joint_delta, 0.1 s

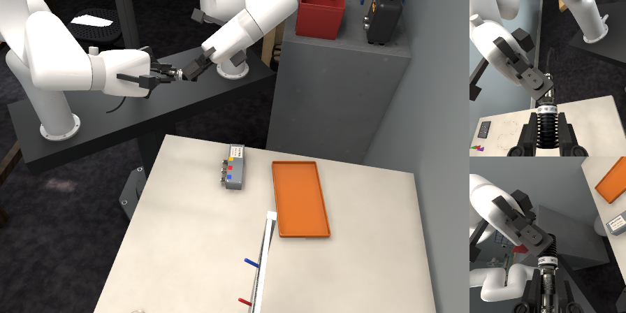R joints 23 -28 -10 146 75 65 -45, 382 -63 287, 3 94 -34, 36 -32 -87, 17. L joints 14 -14 7 128 65 68 -155, 407 6 291, -11 -84 -53, -58 49 -65, 24. Camera 1081 -305 856, -53 35 -77, 51 86 4

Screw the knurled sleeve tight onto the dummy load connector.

R518601410518620663529483 L499504497496500510496476
